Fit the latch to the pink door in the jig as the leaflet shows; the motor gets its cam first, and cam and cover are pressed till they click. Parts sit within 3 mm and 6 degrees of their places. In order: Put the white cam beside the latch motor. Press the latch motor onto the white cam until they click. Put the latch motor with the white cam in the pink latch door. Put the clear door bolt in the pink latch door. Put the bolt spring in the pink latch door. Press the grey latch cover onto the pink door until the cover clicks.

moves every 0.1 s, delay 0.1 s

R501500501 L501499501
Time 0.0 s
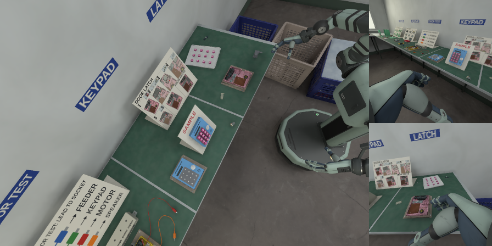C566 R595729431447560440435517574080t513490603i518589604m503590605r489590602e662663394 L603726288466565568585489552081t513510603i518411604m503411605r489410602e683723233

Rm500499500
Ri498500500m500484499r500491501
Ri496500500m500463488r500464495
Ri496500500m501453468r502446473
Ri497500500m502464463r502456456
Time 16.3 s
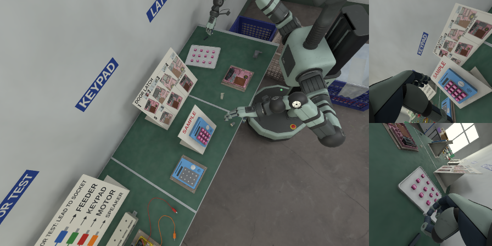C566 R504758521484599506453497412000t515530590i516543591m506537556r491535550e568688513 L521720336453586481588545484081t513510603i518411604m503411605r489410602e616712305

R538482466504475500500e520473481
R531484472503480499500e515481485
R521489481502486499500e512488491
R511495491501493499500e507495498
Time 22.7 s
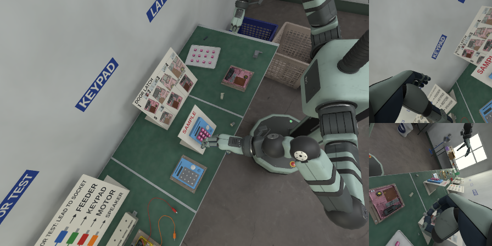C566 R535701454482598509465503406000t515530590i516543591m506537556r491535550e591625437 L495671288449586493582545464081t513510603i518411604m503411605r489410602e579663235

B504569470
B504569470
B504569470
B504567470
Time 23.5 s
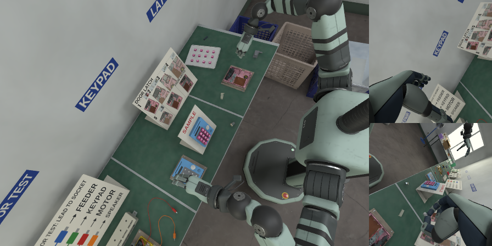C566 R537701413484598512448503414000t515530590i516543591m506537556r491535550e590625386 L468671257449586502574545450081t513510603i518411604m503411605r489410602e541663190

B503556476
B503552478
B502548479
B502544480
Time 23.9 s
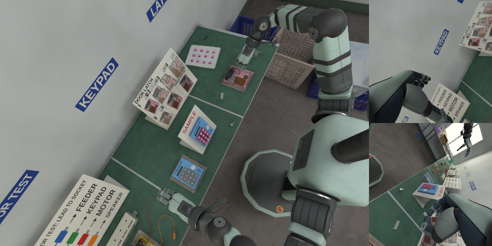C566 R536701396485598514442503419000t515530590i516543591m506537556r491535550e586625365 L456671245449586506570545444081t513510603i518411604m503411605r489410602e524663173

B502540482
B502535485
B501530487
B501526489
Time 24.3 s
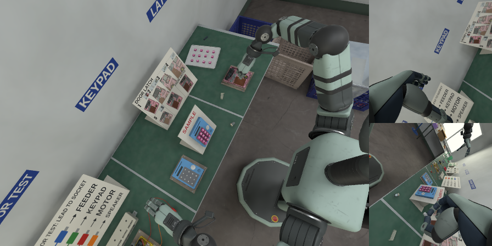C566 R534701384486598514438503422000t515530590i516543591m506537556r491535550e583625351 L446671238450586509567545441081t513510603i518411604m503411605r489410602e510663162

B501521491
B501515494
B500509496
hold
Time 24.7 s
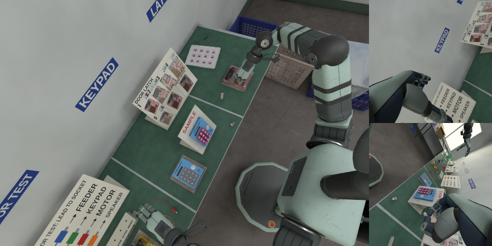C566 R533701377487598515436503424000t515530590i516543591m506537556r491535550e581625343 L440671234450586510565545439081t513510603i518411604m503411605r489410602e502663156

hold
hold
hold
hold
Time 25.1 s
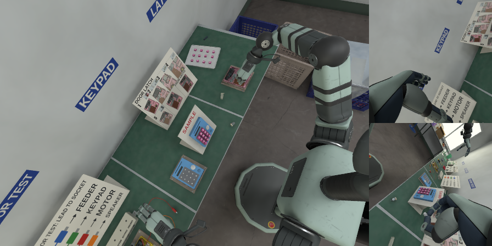C566 R533702377487598515435502424000t515530590i516543591m506537556r491535550e581625342 L441671234450586510565545438081t513510603i518411604m503411605r489410602e502663156

hold
hold
hold
hold
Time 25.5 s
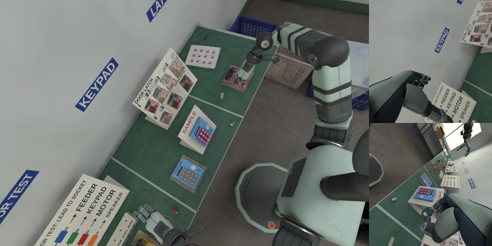C566 R533701377487598515435503424000t515530590i516543591m506537556r491535550e581625342 L440671234450586510565545439081t513510603i518411604m503411605r489410602e502663156

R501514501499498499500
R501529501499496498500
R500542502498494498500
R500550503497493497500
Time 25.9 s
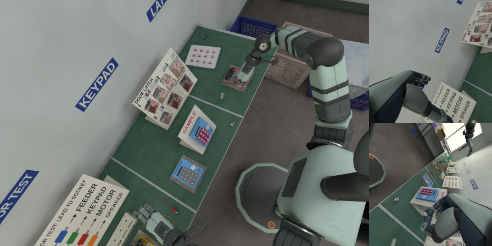C566 R533708377488598513438503422000t515530590i516543591m506537556r491535550e578627345 L440671234450586510565545439081t513510603i518411604m503411605r489410602e502663156

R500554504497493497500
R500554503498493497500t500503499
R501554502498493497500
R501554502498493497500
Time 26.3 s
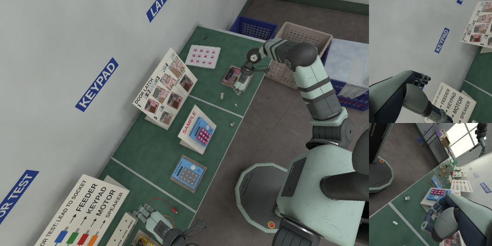C566 R533731379491599508446502416000t515532590i516542590m506537556r491535550e570642354 L440671234450586510565545438081t513510603i518411604m503411605r489410602e502663156

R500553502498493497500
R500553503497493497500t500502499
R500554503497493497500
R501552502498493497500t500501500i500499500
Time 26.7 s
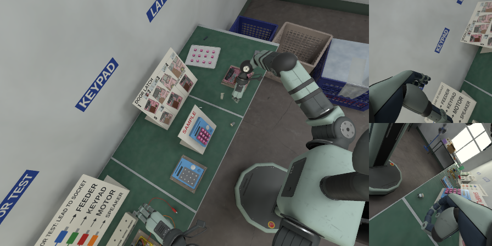C566 R533755379496600503456501410000t515532590i516542590m506537556r491535550e566662363 L440671234450586510565545439081t513510603i518411604m503411605r489410602e502663156

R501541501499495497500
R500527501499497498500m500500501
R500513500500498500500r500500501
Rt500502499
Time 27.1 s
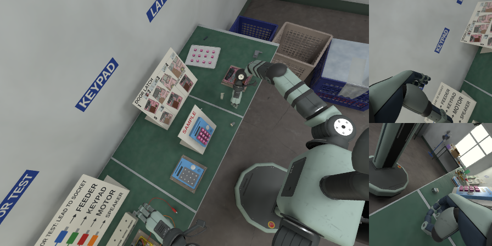C566 R533773380500600500464500407000t515532590i516542591m506537556r491535550e567682367 L440671234450586510565545438081t513510603i518411604m503411605r489410602e502663156

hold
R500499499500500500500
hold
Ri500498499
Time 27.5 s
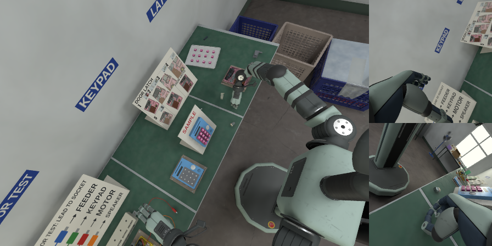C566 R533774380500600500464500407000t515532590i516542591m506537557r491535551e567683367 L440671234450586510565545439081t513510603i518411604m503411605r489410602e502663156

R501497499
R499486499500501501500t500497501i500503501m500500502r500500501
R494475500501504502500t499490501i498513501m500499503r500499503
R479472501504510506500t499487500i498518500m500499503r500499504
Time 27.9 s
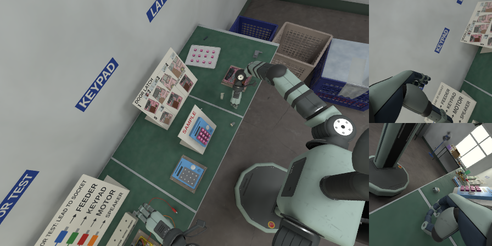C566 R532772381500600500464500407000t515532590i516543591m506537557r491535551e567681367 L440671234450586510565545438081t513510603i518411604m503411605r489410602e502663156

R465474502506517510500t499488500i498516500m500499503r500499504
R457479503506521512500m500501503
R454484504505522511500
R451490505502523508500
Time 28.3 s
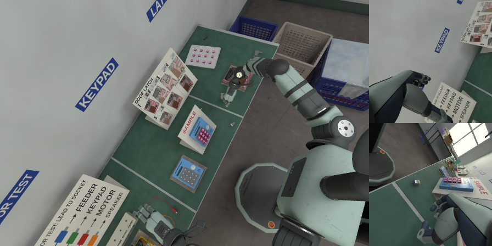C566 R518761382488599509444500417017t514519590i514561592m506536561r491533555e563668363 L440671234450586510565545439081t513510603i518411604m503411605r489410602e502663156

R449496506499523505500t500499500
R449504506496523503500
R453511506494522502500
R471518504496514501500
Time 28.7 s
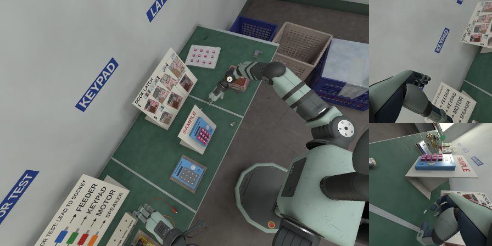C566 R496760384484598513419495442019t514517590i514562592m506537562r491533556e558670360 L440671234450586510565545439081t513510603i518411604m503411605r489410602e502663156

R490520501499505501500
R500513499
hold
R501500500
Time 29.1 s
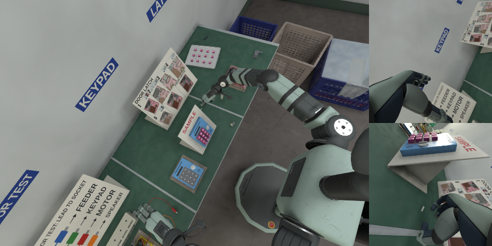C566 R488767385485598511412492452019t514517590i514562592m506537563r491533556e556679360 L440671234450586510565545438081t513510603i518411604m503411605r489410602e502663156

hold
hold
hold
hold
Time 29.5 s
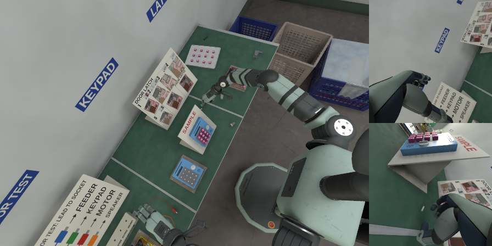C566 R488767385485598512412492452019t514517590i514562592m506537563r491533556e556679360 L440671234450586510565545439081t513510603i518411604m503411605r489410602e502663156

R498501499504499502500
R494503500510498504500t500501500i500499500
R490504500515497505500
R487505500517497506500
